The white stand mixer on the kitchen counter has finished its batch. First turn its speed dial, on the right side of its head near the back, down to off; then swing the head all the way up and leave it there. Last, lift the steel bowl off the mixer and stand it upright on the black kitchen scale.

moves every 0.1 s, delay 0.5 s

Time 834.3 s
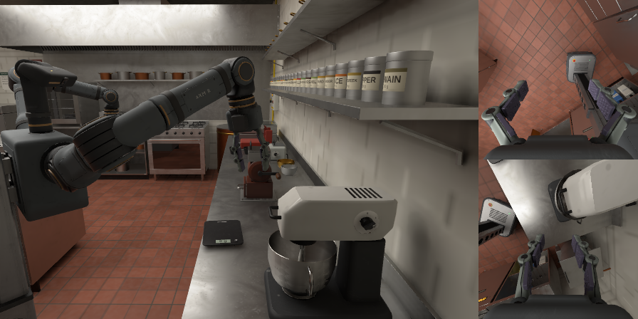C515 R512551430522597512593483467052e437531386 L352572595500600500570500429106e285498552

R586550475491494469500
R574555484486495473500
R559554493484495478500
R543547500484495483500
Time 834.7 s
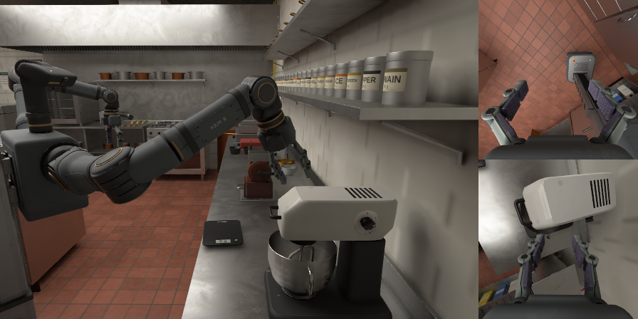C515 R542558421550582527586456474052e444548388 L352572595500600500570500429106e285498552

R527534503487497488500
R513520503491498493500
hold
hold
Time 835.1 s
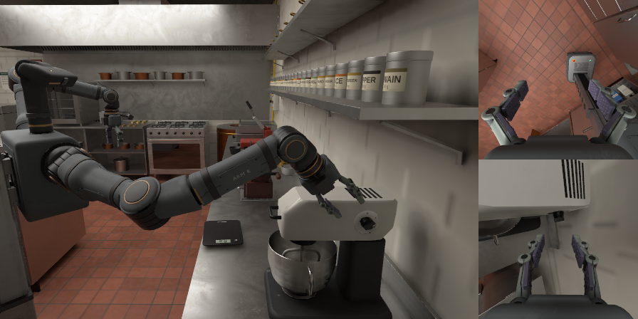C515 R569576414571566523570429488052e452566399 L352572595500600500570500429106e284498552

hold
hold
R499499500
hold
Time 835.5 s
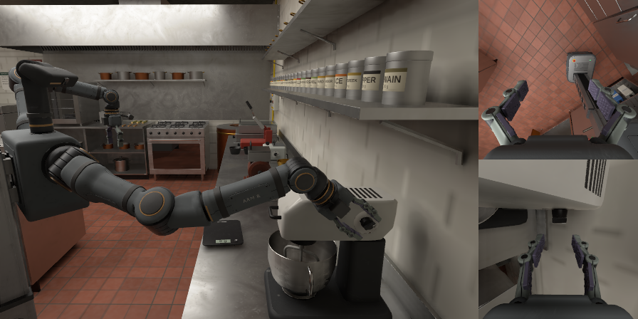C515 R577586414577562518563422499052e454571404 L352572595500600500570500429106e284498552

hold
hold
hold
hold
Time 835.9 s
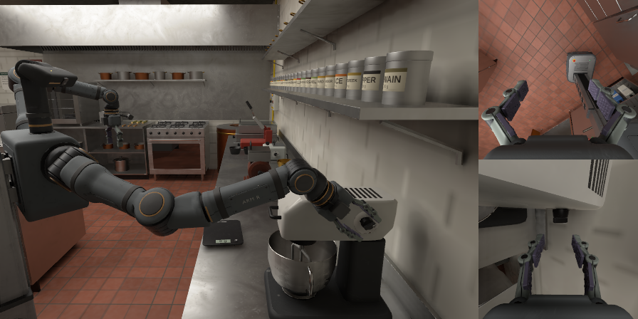C515 R577586414577561517562422500052e454571404 L352572595500600500570500429106e285498552

hold
hold
hold
hold
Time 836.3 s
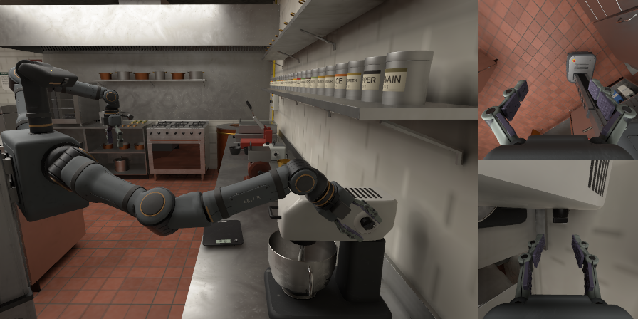C515 R577586414577561517562422500052e454571404 L352572595500600500570500429106e285498552

hold
hold
hold
hold
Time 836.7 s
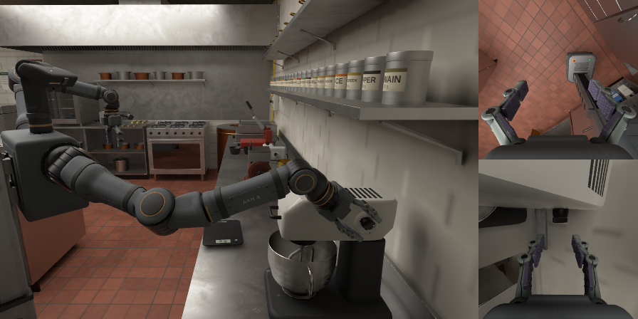C515 R577586414577561517562422500052e454571404 L352572595500600500570500429106e285498552

hold
hold
hold
hold
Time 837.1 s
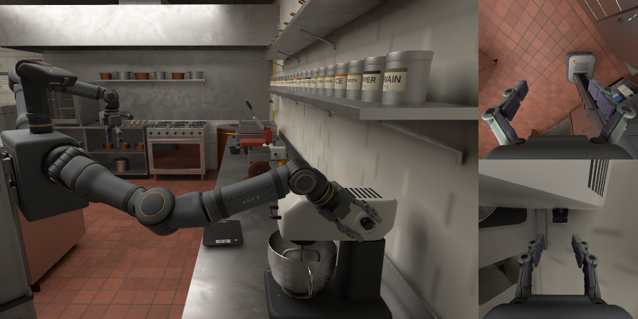C515 R577586414577561517562422499052e454571404 L352572595500600500570500429106e285498552

hold
hold
hold
hold
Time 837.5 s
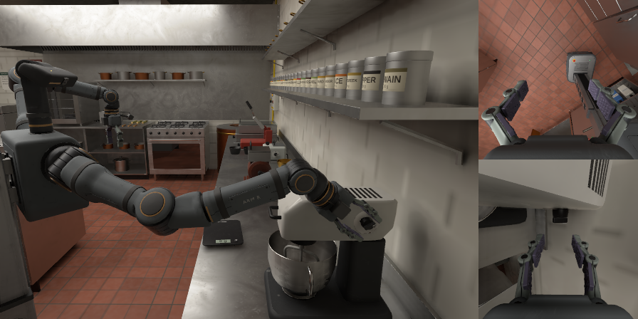C515 R577586414577561517562422500052e454571404 L352572595500600500570500429106e285498552

hold
hold
hold
hold
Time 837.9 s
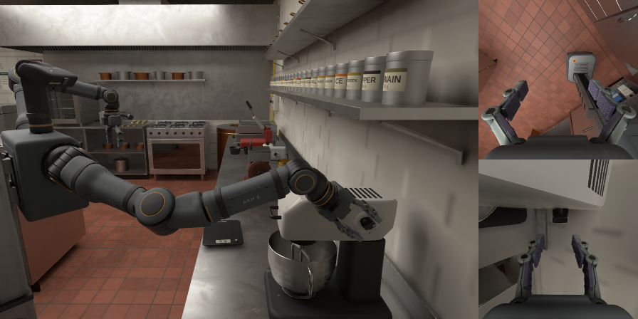C515 R577586414577561517562422500052e454571404 L352572595500600500570500429106e285498552

hold
R501500505501499499500
R505502510503498499500
R509505516504496499500
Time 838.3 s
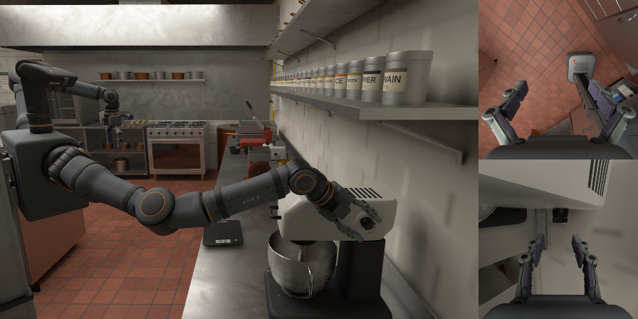C515 R577586414577561517562422500052e454571404 L352572595500600500570500429106e285498552

R512508520505495499500
R511508520504495499500
R509507518503496500500
R505504513502497500500
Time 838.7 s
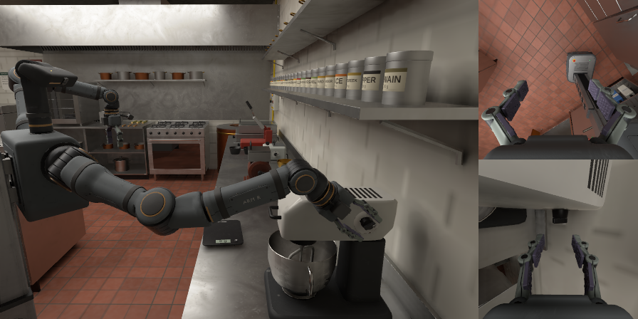C515 R578586415577561519562421499052e455572406 L352572595500600500570500429106e285498552

R502501509502497500500
R500500505
R499499502
hold
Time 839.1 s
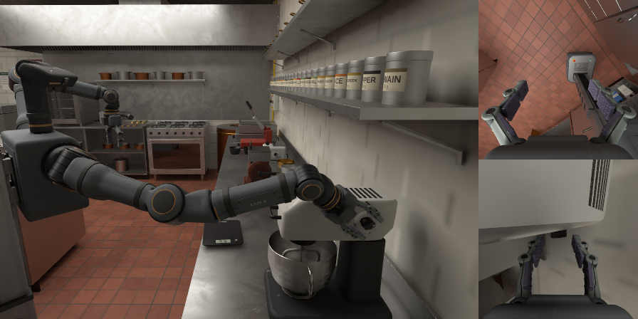C515 R582590422576559526562421499052e459570415 L352572595500600500570500429106e285498552

R498499500500500500460
R498498500500500500460
R497498500500500500460
hold
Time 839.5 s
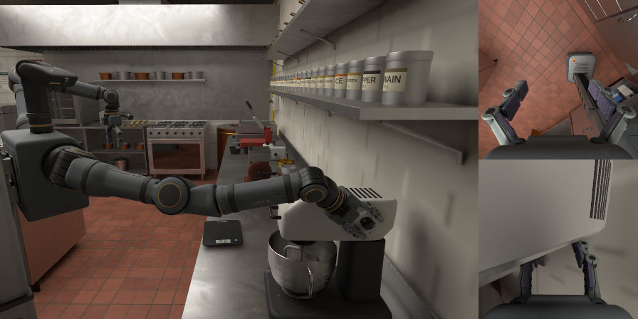C515 R584590424575559529562421499052e461567419 L352572595500600500570500429106e284498552

R497498500500501499460
R498498500500500499468
R497499500500500500500
hold
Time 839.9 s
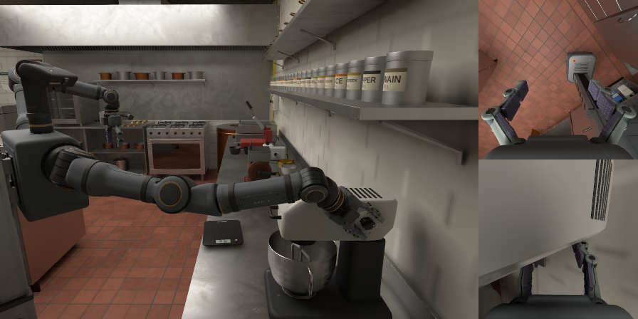C515 R584590424575559529562421499044e461567419 L352572595500600500570500429106e284498552

hold
hold
hold
hold
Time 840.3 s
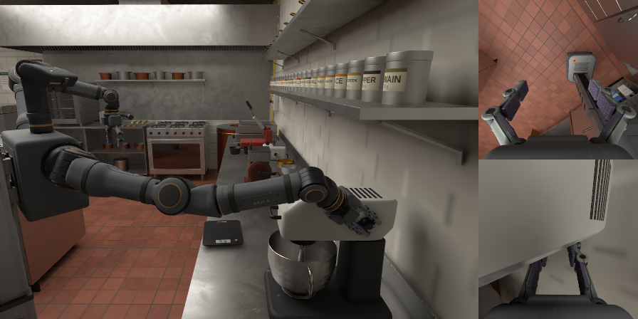C515 R584590424576559529561421499030e461567419 L352572595500600500570500429106e284498552

hold
hold
hold
hold
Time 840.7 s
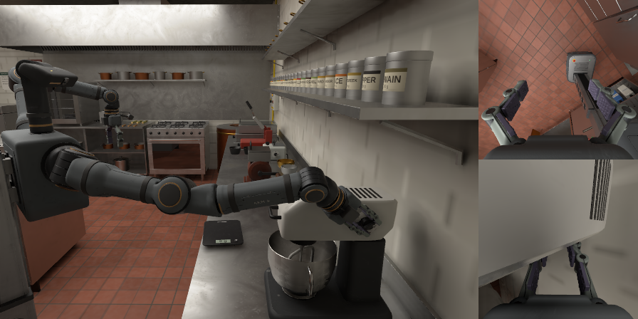C515 R584590424576559529562421499030e461567419 L352572595500600500570500429106e284498552

hold
hold
R497499499501499497500
R497499499503497495500
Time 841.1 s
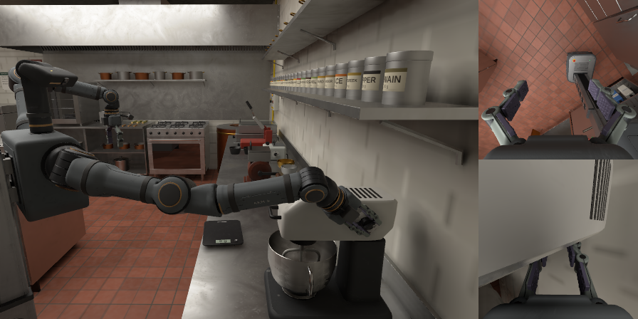C515 R584590424576559529562421499030e461567419 L352572595500600500570500429106e284498552

R497499499504495491500
R497500499505493489500
R497500499504493487500
R497500499504493487500
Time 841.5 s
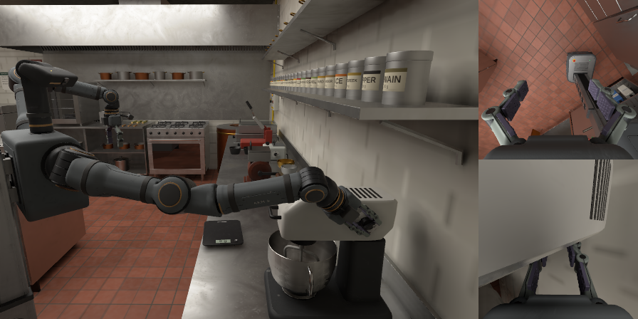C515 R584590424576558529561421499030e460568419 L352572595500600500570500429106e284498552

R497500498503495486500
R497500499502495486500
R496500499501496485500
R496500499501497485500
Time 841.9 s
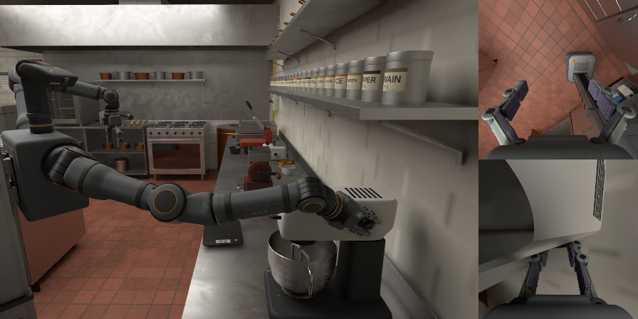C515 R584590424580547538551414499030e458572413 L352572595500600500570500429106e284498552

R496500499500499485500
R496500499500501486500
R496500499500502487500
R496500499500503488500
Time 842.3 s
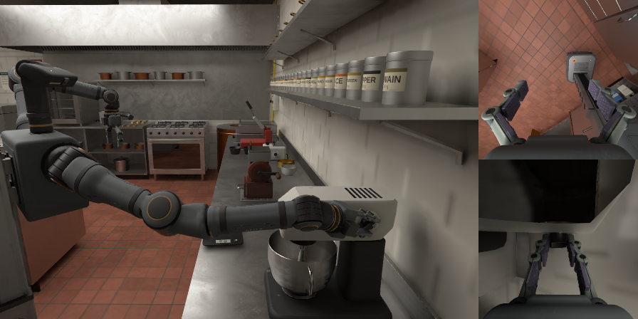C515 R584591424584531544535406499030e455576409 L352572595500600500570500429106e284498552

R496500499500503491500
R496500499500503493500
hold
R496500499500502498516
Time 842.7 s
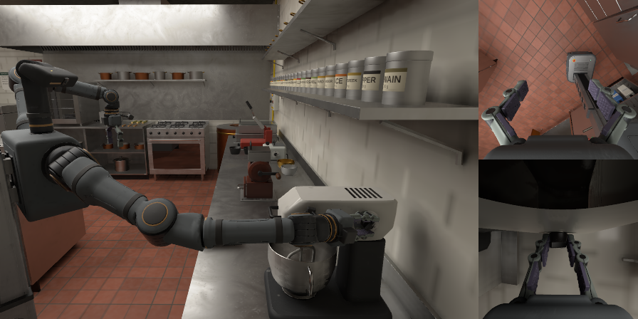C515 R584591424588516545518402499030e452579405 L352572595500600500570500429106e284498552

R496500499500501500500
hold
hold
hold
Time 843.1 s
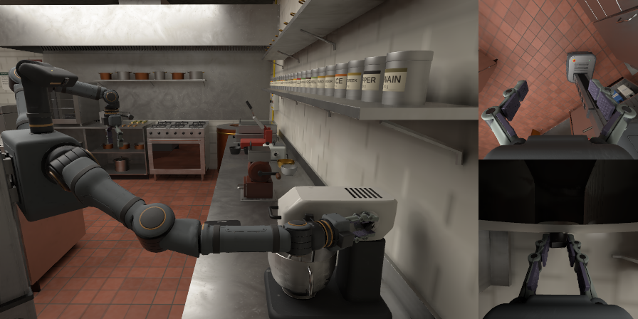C515 R584591424590507542508400500030e451581404 L352572595500600500570500429106e284498552

hold
hold
R498498500500499502500
R498498500500498505500
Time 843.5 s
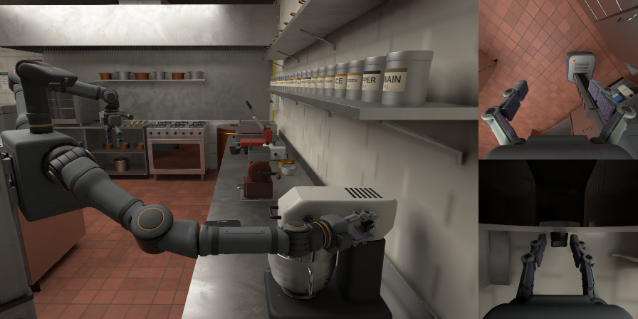C515 R583591424591507541508400500046e450582403 L352572595500600500570500429106e284498552

R498497500500497508500
R498497500501497511500
R498498499501498513500
R498498500500499514500
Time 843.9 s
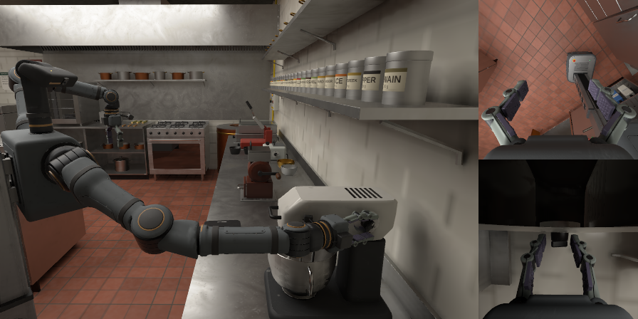C515 R584591424591508541509400500046e450582403 L352572595500600500570500429106e285498552

R498498500500500515500
R498497500499501516500
R498498500499503516500
R498498500498504515500
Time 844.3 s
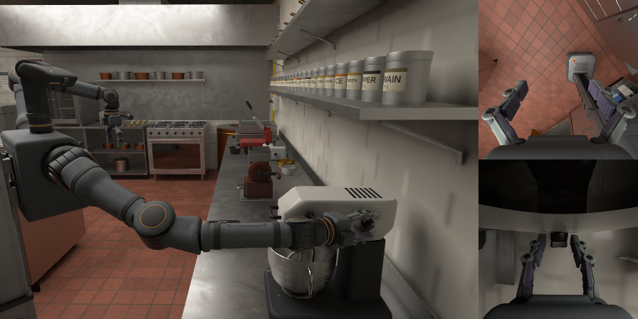C515 R584591424588518545520402499046e452579405 L352572595500600500570500429106e285498552

R498498500497506515500
R498497500496507514500
R498497500495507514500
R498497501495507512500
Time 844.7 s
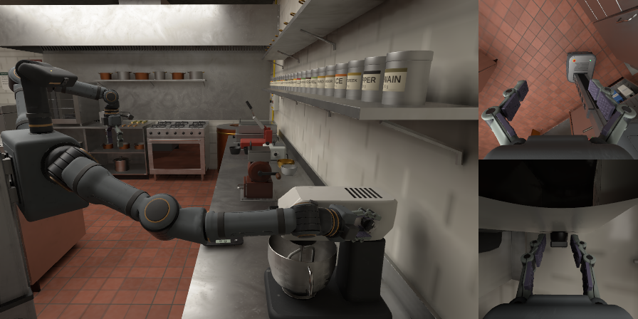C515 R584591424583533544538407499046e455575409 L352572595500600500570500429106e285498552

R498497500495506510500
R497498501496505507500
hold
R497499500499502502500
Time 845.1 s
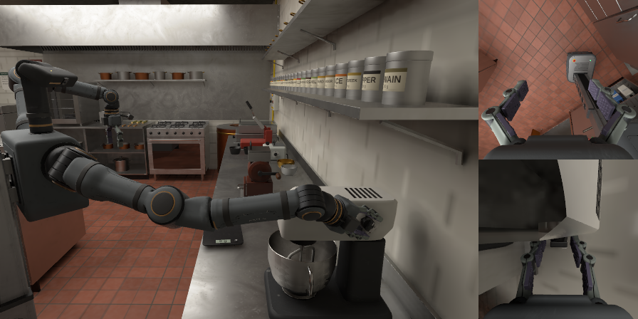C515 R584591424579549537553415499046e458571414 L352572595500600500570500429106e284498552

hold
R498498500500500500460
R498498500500500500460
R498498501500500500460
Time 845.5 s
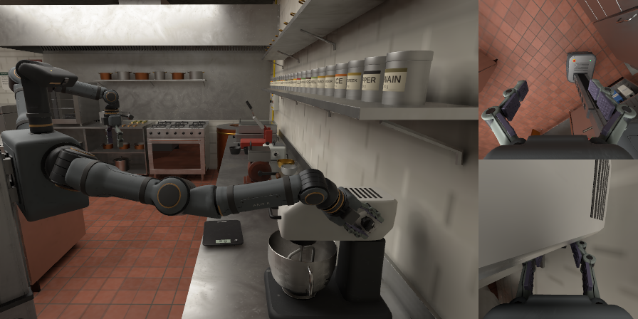C515 R584590424576558530561421499046e460568418 L352572595500600500570500429106e284498552

hold
R497499500500500500460
hold
R497499499500500499500
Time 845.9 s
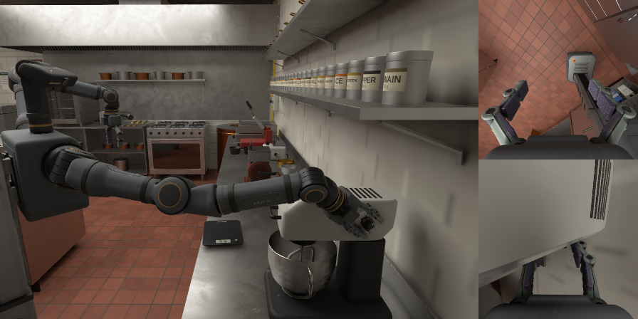C515 R584590424576559529562421499046e461567419 L352572595500600500570500429106e284498552

R497499499501498497500
R497499499502497495500
R497499499504495492500
R497499499505494489500
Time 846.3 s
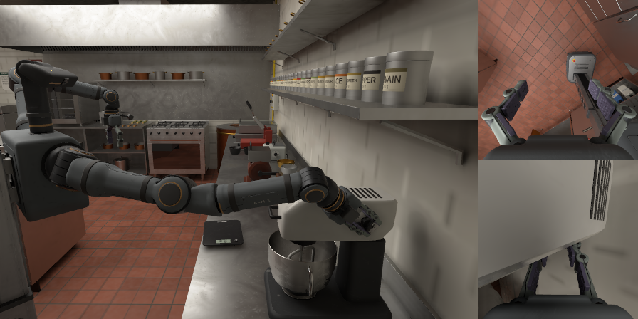C515 R584590424576559529562421499030e461567419 L352572595500600500570500429106e284498552

R497499498505493487500
R497500498504493487500
R497500498503495486500
R496500499502495486500
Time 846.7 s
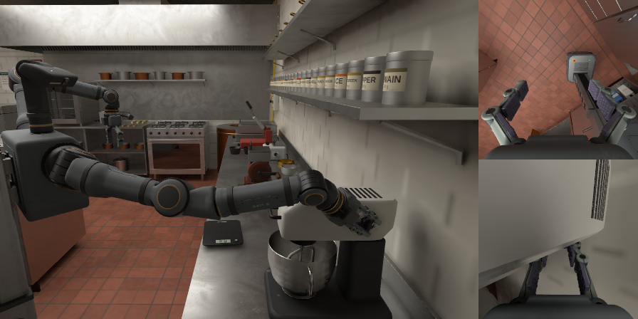C515 R584590424578554533557418499030e460570416 L352572595500600500570500429106e284498552

R496500499502497485500
R496500499501497485500
R496500499501499485500
R496500499500500486500
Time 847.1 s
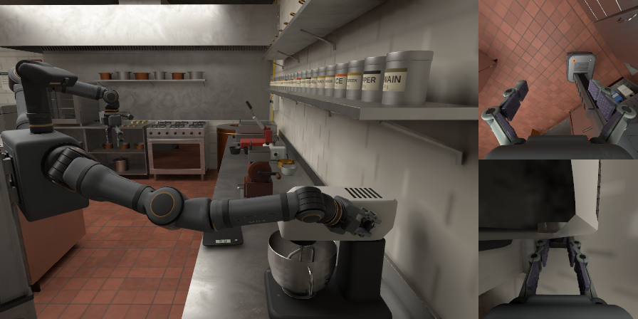C515 R584591424582539542544410499030e457574411 L352572595500600500570500429106e284498552

R496500499500502487500
R496500499500503488500
R496500499500504491500
R496500499500503494500
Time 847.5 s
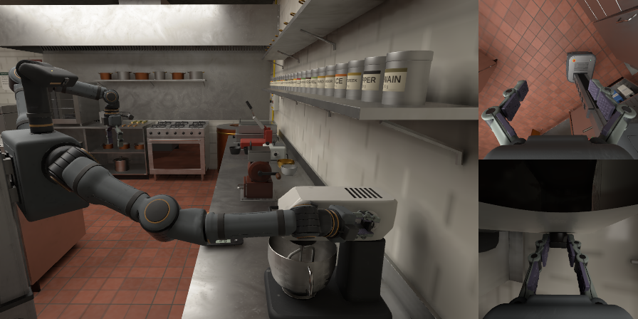C515 R584591424586523545526403499030e454578407 L352572595500600500570500429106e284498552

R496500499500502497500
R496500499500501499517
hold
hold
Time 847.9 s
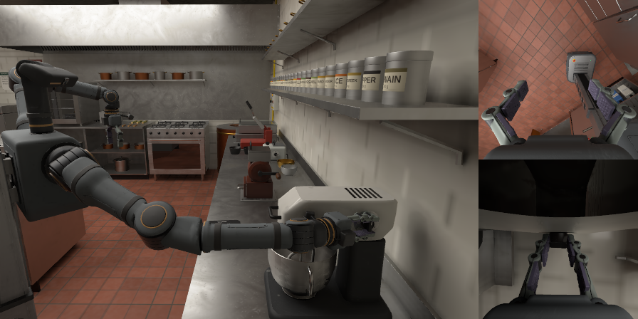C515 R584591424590510543511401500030e451581404 L352572595500600500570500429106e284498552

hold
hold
hold
hold
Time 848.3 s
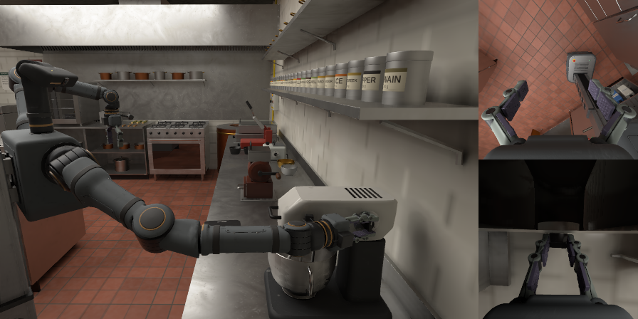C515 R584591424591508541509400500035e451582404 L352572595500600500570500429106e284498552

hold
hold
hold
hold
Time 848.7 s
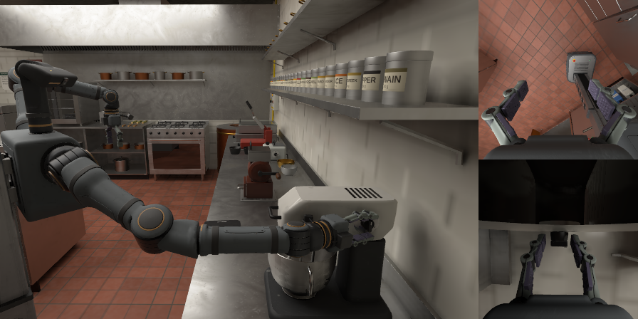C515 R584591424591508541509400500047e450582404 L352572595500600500570500429106e285498552

hold
R497498501
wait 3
R500498492500504499500
R503499484499508499500
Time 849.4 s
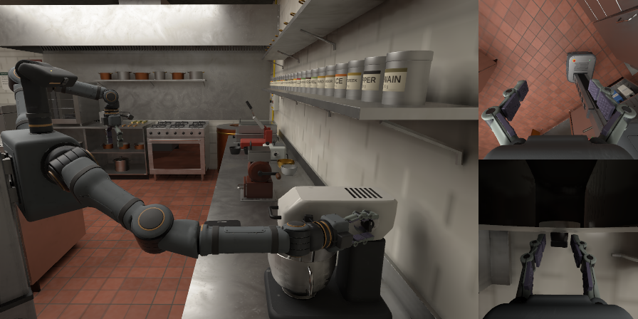C515 R584591424591508541509400500047e450582403 L352572595500600500570500429106e285498552

R507499474499513500500
R508499470499516500500
R507495472497514500500
R505491478495509499497
